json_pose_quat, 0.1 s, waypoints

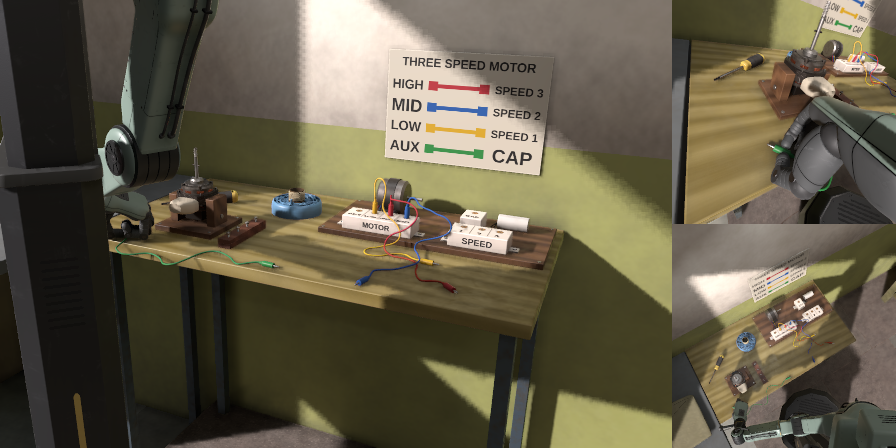R 6 557 797, 0 35 -94, 100 -1 0, 2, tips 23 39 128, 25 66 131, 8 53 90, -13 48 80. Base. Camera -87 -927 1330, 36 87 -33, 93 -37 2
{"arm": {"position": [0.006, 0.557, 0.797], "rotation": [0.123, -0.700, -0.693, -0.125], "gripper": 0.002, "thumb": [0.023, 0.039, 0.128], "index": [0.025, 0.066, 0.131], "middle": [0.008, 0.053, 0.090], "ring": [-0.013, 0.048, 0.080]}, "base": [0.000, 0.000, 0.000]}

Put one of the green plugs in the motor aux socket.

{"arm": {"position": [0.005, 0.556, 0.795], "rotation": [0.121, -0.699, -0.694, -0.123], "gripper": 0.001, "thumb": [0.023, 0.040, 0.128], "index": [0.024, 0.065, 0.131], "middle": [0.008, 0.052, 0.089]}, "base": [0.000, 0.000, 0.001]}
